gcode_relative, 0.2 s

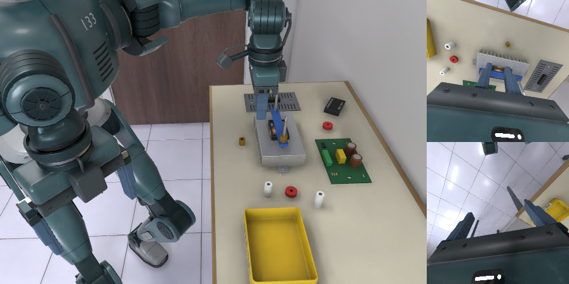R 391 -144 946, 0 0 -100, 0 100 0, 110. L 371 282 884, 0 0 -100, -68 73 -1, 28. Base. Camera 710 -232 1325, -52 54 -66, 74 67 -3

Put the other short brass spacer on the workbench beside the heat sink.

T2 G91 G1 X35.3 Y5.3 Z21.8
